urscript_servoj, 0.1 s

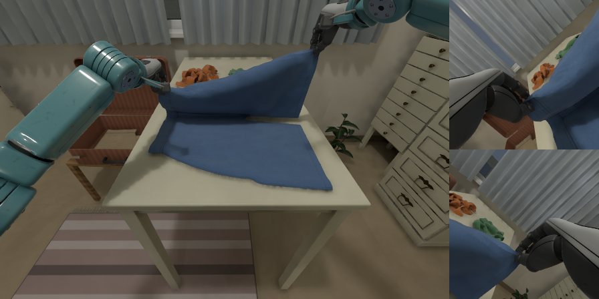R joints 135 44 -98 78 59 -54 50, 785 -300 1025, 47 -5 -88, 88 -7 47, 0, tips 17 43 123, 22 56 126, 4 51 123. L joints 94 19 -50 74 25 -63 37, 817 135 911, 47 -4 -88, -88 8 -47, 0, tips 19 -43 122, 24 -60 126, 3 -56 124. Torso joints 93. Base. Head -5 41. Camera 259 -8 1148, 75 -7 -65, -9 -100 0
servoj([2.3577, 0.7691, -1.7033, 1.3690, 1.0362, -0.9484, 0.8767]) # right
rq_move(255) # right
set_thumb([0.017, 0.043, 0.123]) # right
set_index([0.022, 0.056, 0.126]) # right
set_middle([0.004, 0.051, 0.123]) # right
servoj([1.6429, 0.3366, -0.8667, 1.2958, 0.4283, -1.1078, 0.6467]) # left
rq_move(255) # left
set_thumb([0.019, -0.043, 0.122]) # left
set_index([0.024, -0.060, 0.126]) # left
set_middle([0.003, -0.056, 0.124]) # left
set_torso([0.093])
set_base([0.000, 0.000, 0.0000])
set_head([-0.0883, 0.7141])

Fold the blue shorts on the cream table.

servoj([2.3568, 0.7280, -1.7278, 1.2916, 1.0606, -0.9087, 0.8532]) # right
set_thumb([0.020, 0.076, 0.104]) # right
set_index([0.019, 0.030, 0.112]) # right
set_middle([0.005, 0.043, 0.119]) # right
servoj([1.6599, 0.3132, -0.8667, 1.2216, 0.4344, -1.0670, 0.6216]) # left
rq_move(253) # left
set_thumb([0.021, -0.074, 0.104]) # left
set_index([0.019, -0.035, 0.114]) # left
set_middle([0.005, -0.046, 0.119]) # left
set_base([-0.011, 0.001, -0.0031])
